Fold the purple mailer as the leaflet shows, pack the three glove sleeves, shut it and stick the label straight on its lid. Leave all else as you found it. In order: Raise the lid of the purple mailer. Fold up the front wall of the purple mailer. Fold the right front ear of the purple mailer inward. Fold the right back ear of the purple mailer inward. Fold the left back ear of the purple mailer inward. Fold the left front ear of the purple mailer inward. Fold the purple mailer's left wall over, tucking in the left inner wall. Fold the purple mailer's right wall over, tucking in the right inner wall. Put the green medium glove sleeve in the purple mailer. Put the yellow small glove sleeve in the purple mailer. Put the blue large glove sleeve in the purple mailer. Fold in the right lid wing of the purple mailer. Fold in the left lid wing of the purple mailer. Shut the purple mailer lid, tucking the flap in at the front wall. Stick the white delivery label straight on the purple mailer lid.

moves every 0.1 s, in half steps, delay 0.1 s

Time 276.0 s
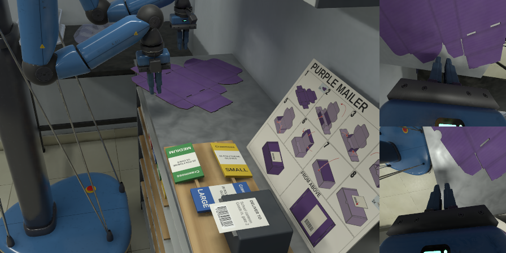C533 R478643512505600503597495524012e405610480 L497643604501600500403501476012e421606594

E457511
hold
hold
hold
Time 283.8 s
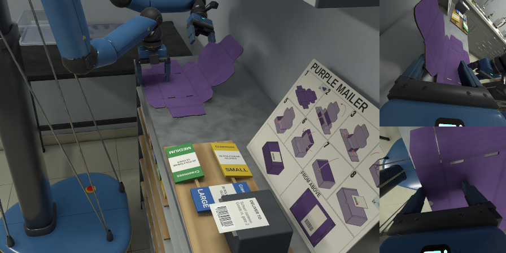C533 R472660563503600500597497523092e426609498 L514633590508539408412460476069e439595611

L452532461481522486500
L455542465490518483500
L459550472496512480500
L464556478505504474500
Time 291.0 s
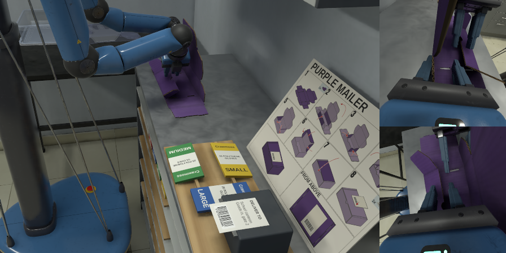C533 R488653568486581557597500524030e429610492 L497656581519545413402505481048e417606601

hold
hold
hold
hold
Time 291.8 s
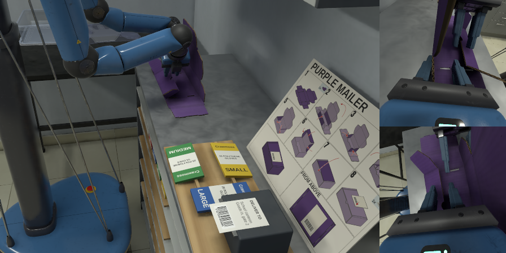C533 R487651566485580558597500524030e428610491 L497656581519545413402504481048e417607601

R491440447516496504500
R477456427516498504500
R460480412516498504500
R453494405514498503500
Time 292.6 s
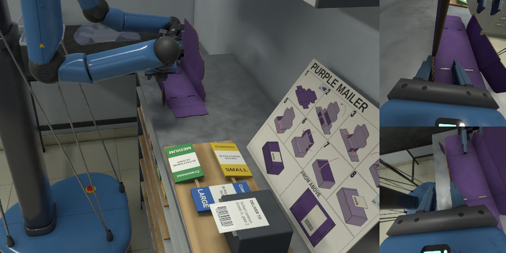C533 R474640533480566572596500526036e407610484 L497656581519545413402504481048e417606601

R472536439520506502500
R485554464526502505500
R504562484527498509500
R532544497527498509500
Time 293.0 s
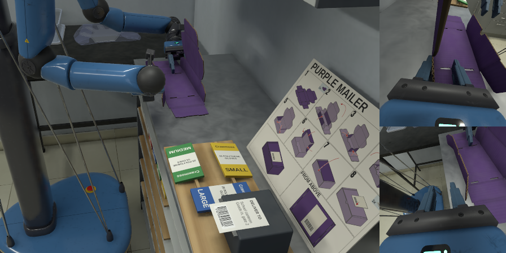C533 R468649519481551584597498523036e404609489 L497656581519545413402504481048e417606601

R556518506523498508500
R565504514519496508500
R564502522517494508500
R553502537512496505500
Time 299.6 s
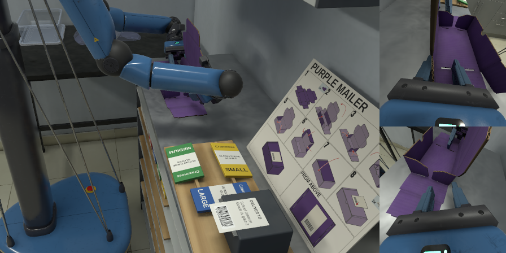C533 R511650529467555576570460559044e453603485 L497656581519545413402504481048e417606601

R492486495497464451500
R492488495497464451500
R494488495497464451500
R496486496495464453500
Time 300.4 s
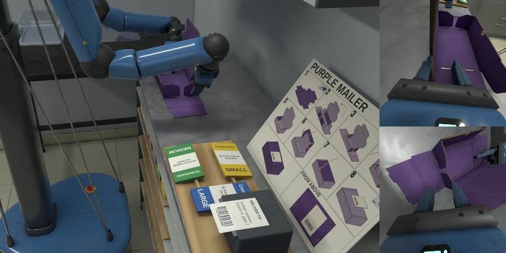C533 R507644527483584551485447583044e440608488 L497656581519545413402504481048e417606601

R476498524454486473500
R473500527450496479500
R475500526451502483500
R482500520461502486500
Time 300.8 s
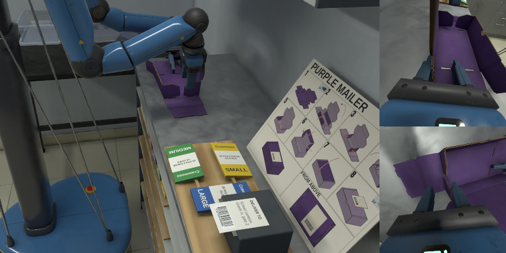C533 R501643532497598517473483595044e434609492 L497656581518545413402504481048e417606601

R488498515473500489500
R495500508486500495500
hold
R502502500500500500500
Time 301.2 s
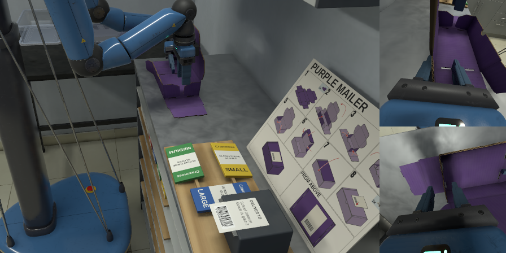C533 R500643534503600505473496596044e433609494 L497656581518545413402504481048e417606601

hold
R502504502
R498520500497500508500
R494538497493502513496
R494548499490502517500
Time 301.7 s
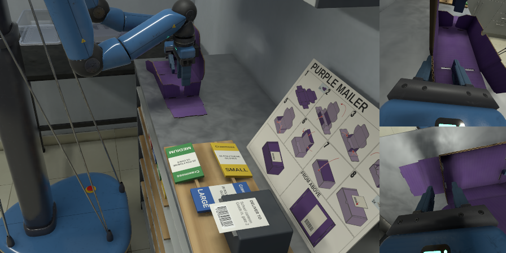C533 R499646534499600503473497596044e433609494 L497656581519545413402504481048e417606601

R494550501490500517500
R498544504
R499536506
R500522504500502502496
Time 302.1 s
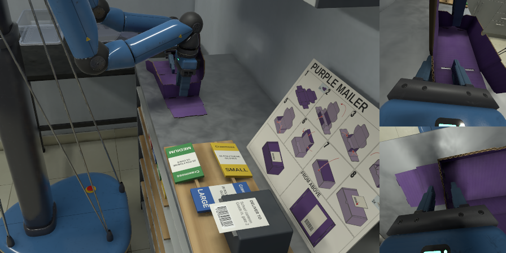C533 R498656534490599497473500596040e435608496 L497656581518545413402504481048e417606601

hold
R502500502500500500496
hold
R502500500500500500496
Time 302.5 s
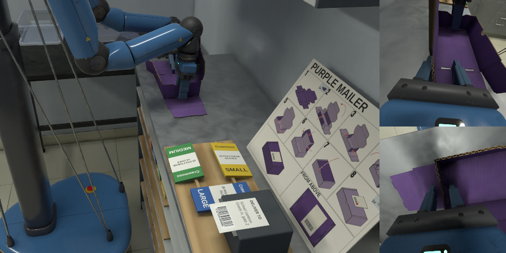C533 R497657535490599497474500597032e436608496 L497656581519545413402504481048e417606601

hold
R502500500500500500496
hold
R502502502500500500496
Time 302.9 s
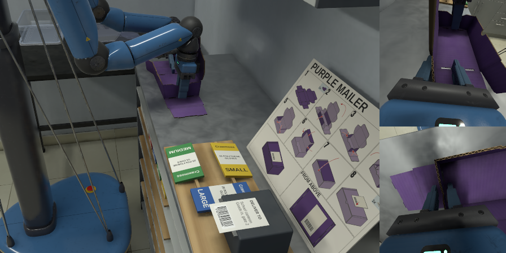C533 R498657535490599498474500597024e435608496 L497656581519545413402504481048e417606601

hold
R502502500500500500496
R502500500
R502500500500500500496
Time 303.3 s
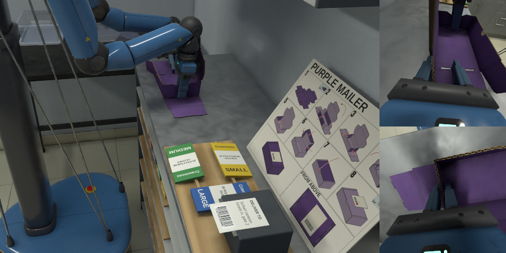C533 R498657535490599498474500597016e435608496 L497656581519545413402504481048e417606601

hold
R502502500500500500497
hold
R502500502500500502497
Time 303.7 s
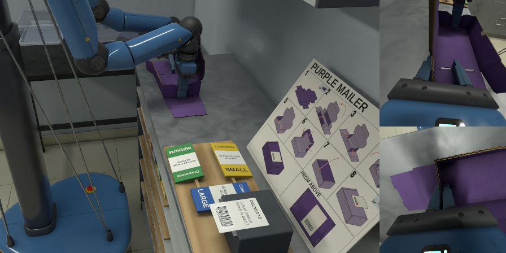C533 R498657534490600498474500597009e435608495 L497656581519545413402504481048e417606601

hold
hold
R502502500
R502508500
R502514500
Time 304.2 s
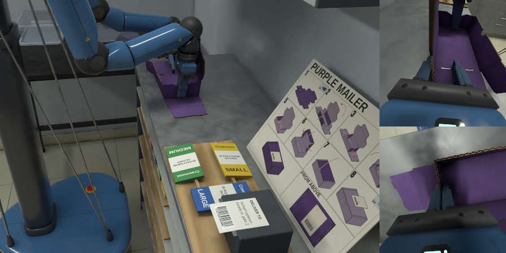C533 R497657535490599498474499597007e436608496 L497656581519545413402504481048e417606601

R502522500
R502528500
R502532500 L498520498
R500532500
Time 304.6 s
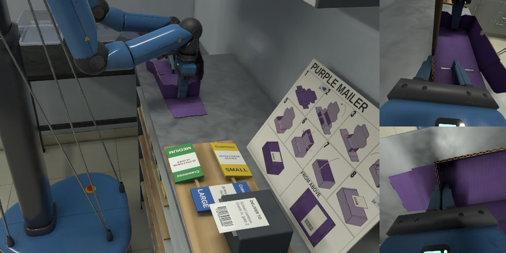C533 R498659535490599498474500597008e436608496 L497656581519545413402504481047e417606601

hold
hold
L502504498
L502492504
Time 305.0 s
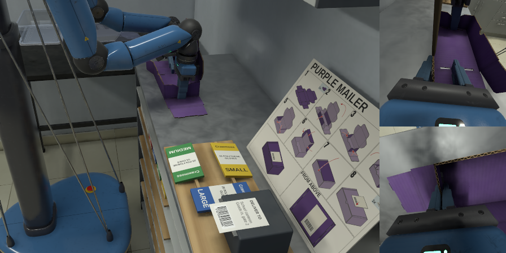C533 R498659535491600498474500597007e436608496 L496656581519546413402505481047e417606601

L498486524500496500500
R500528498 L493488552494490499500
R500528498498500502500 L489494575490486501500
L490500585488482503488
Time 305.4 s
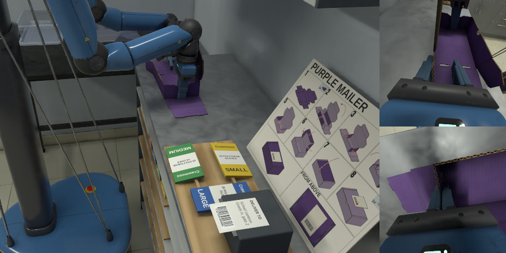C533 R498659535491600498474499597007e435608496 L494654588523544413403504476048e414607603

L516502580490476501500
L546504563492472501500
L571504533496472502500
L578502504500474502500
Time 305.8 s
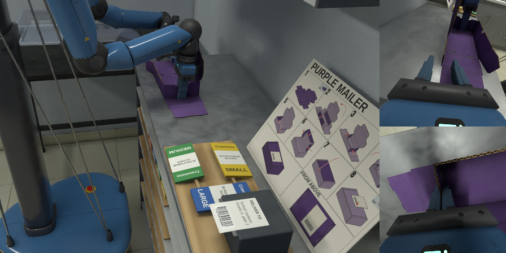C533 R498659535491600497474500597007e435608496 L498654604538537416409500459036e417605608

L553502467500488500500
L516504441500506500500
L477504446502526500500
L452502459500536500500
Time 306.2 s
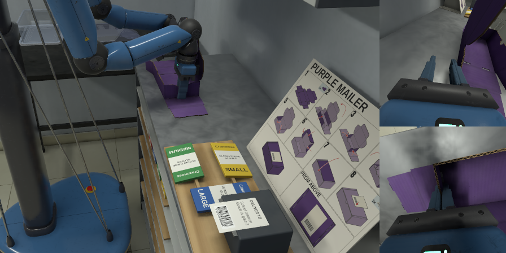C533 R498659535491600497474500597007e435608496 L505654596540537417410500456035e418605606

L458502456500528500500
L471506443500518502500
L496504439
L514502441
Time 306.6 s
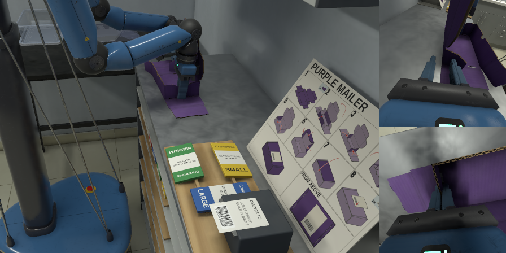C533 R498659535491600497474500596007e436608496 L497654585525538411404500473036e416606602

L523502448
L524502460500500500477
L516502477
hold
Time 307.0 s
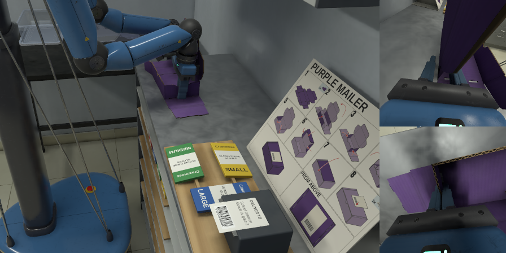C533 R498659535491600497474500597007e435608496 L501654575524538411403500474036e417607600

L506504501
hold
hold
L502502500500500502497
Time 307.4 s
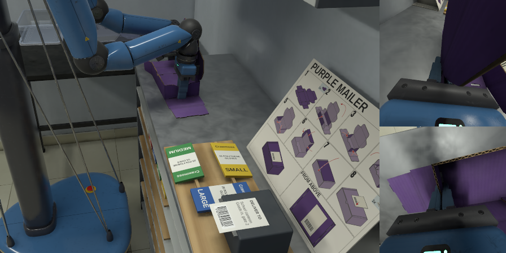C533 R498659535491600497474500596007e435608496 L501654575525538411404500473013e417607600

hold
hold
L496502520498500500525
L490502541
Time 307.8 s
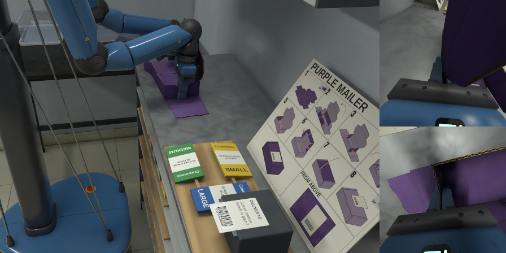C533 R498659535491600498474500596007e435608496 L501654575525538411404500473011e417607600

R500528498 L481500566500500500500
L471492573502500500500
L453472546508500503500
L437454510512502503500
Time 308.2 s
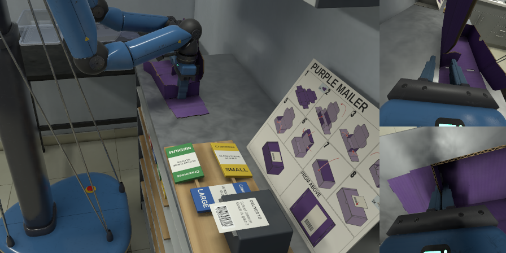C533 R498659535491600497474500596007e435608496 L495652589525538411404500473036e412608602

L425446489514502505500
L417448482514500505500
L412466475514500505500
L407490467516502506500
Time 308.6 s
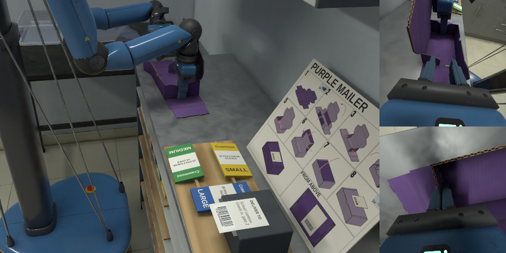C533 R498659535491600497474500596007e436608496 L477640586524549416404501473036e394611591

L403502464516502506500
L403506464516500506500
L426526475504500502500
L455548488490502499500
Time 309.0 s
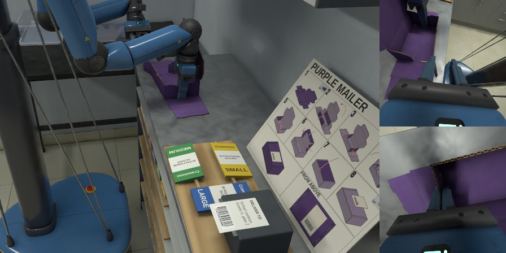C533 R498659535491600497474500596007e436608496 L455641579522559422404501473036e376608579

L484558500478502496500
L507558511473500493500
L532540519475500493500
L552516523478500496500
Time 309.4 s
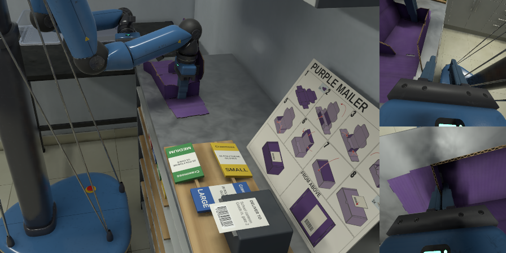C533 R498659535491600497474500596007e435608496 L452652579524544413404500473036e381609580

L564502520480500496500
L569502513484500496500
L565502494490500499500
L557502473496500500500
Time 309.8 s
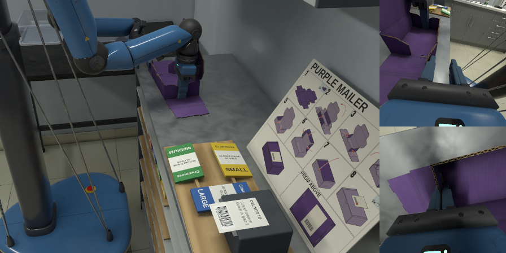C533 R498659535491600497474500596007e435608496 L465653583525530408403500474036e392611590

L543502456
L529502447
L519502446
L515502453
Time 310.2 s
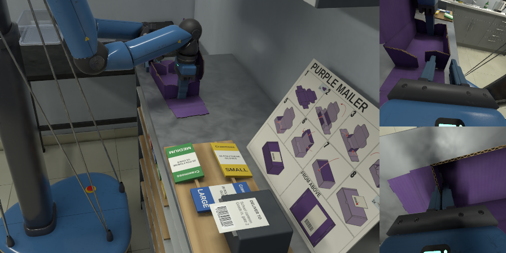C533 R498659535491600497474500597007e435608496 L472653573525529408403500474036e392611590

L511502471
hold
hold
L504502500500500500476
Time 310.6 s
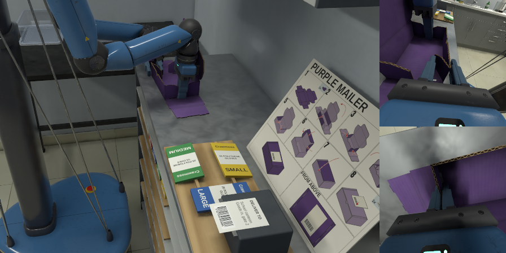C533 R498659535491600497474500597007e435608496 L474653567525529408403500474036e391611589

L504502500
hold
hold
hold
hold
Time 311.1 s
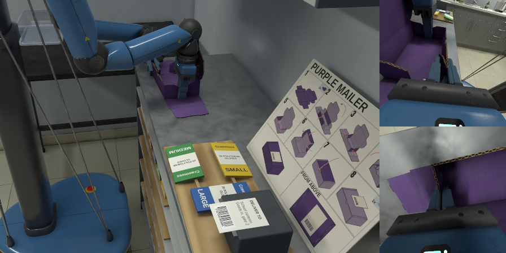C533 R498659535491600498474500597007e435608496 L473653567525529408403501474013e391611589

hold
hold
L502502522500500502513
L495502546
L489502573
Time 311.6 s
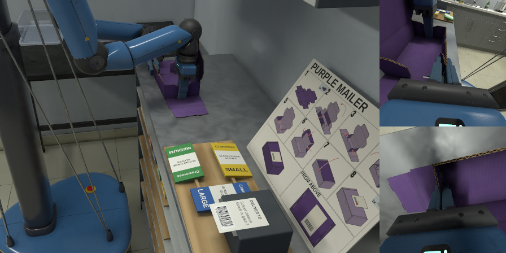C533 R498659535491600498474500597007e435608496 L473653570525529408404500474012e391611589

L483502591500500498500
L483500591507506491497
L488500579518514482500
L497500552529522471500
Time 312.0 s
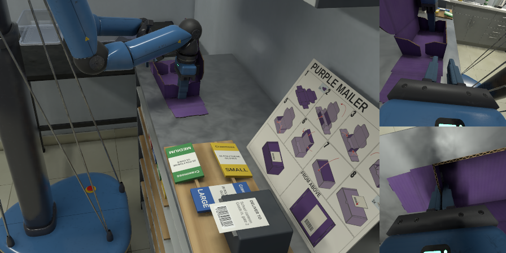C533 R498659535491600498474500597007e435608496 L468653589524531408403506476026e396610593

L503498526538526464500
L507498515540528460500
L507500513540532458500
L509500515540534460500
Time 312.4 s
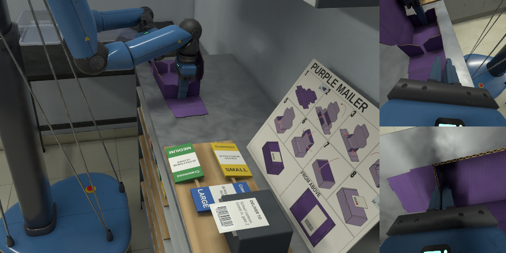C533 R498659535491600498474500597007e435608496 L468652595518553417409541506013e397610594

L509500515538536462500
L510498517536538463500
L510498517536540465500
L512498517535542467500
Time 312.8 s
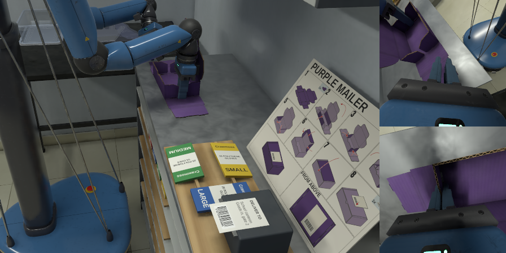C533 R498659535491600498474500597007e435608496 L469651599514570430431557544013e397610593

L512498517535544469500
L514498519535544471500
L516502522537542475487
L517510528546534486500
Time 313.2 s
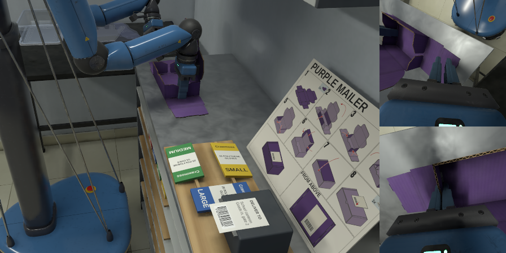C533 R498659535491600498474500597007e435608496 L471651603510585448464552577013e398610593

L517516534555524495500
L517522536558514504500
L517524534557504512500
L515520530547500513500
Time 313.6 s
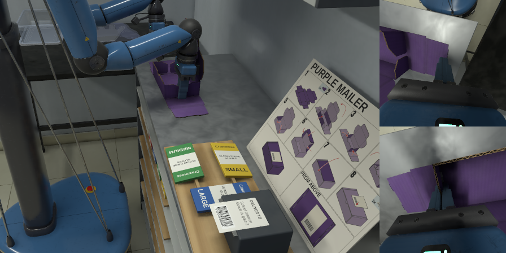C533 R498659535491600498474500597007e435608496 L474655611504599486474514595000e398610592

L512514521533500509500
L509508511518500504500
hold
hold
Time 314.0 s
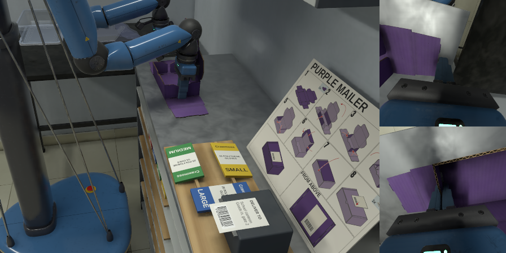C533 R498659535491600498474500597007e435608496 L475657613500600502474498596000e399610592

hold
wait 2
L508504501
hold
hold
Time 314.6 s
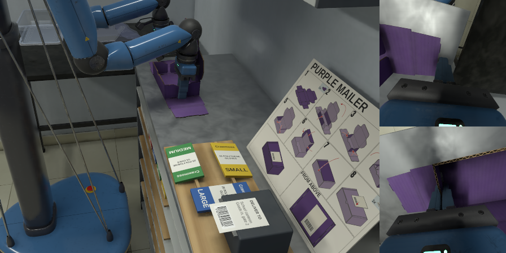C533 R498659535491600498474500597007e435608496 L475657613500600502474498596000e400610592

hold
L504510502500500502500
R498528496497500508500 L504518502500498502500
L504520502
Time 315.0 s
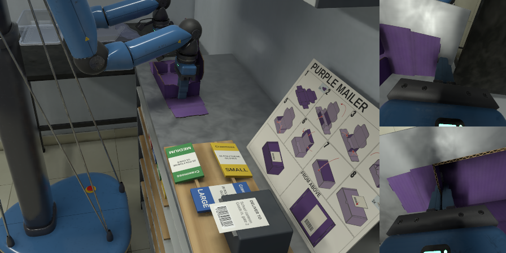C533 R498659535491600498474500597007e436608496 L475658614499600502473498596000e400610592

R498528496497500510500 L504518502500498502500
L504512496
L509506491
L509506487
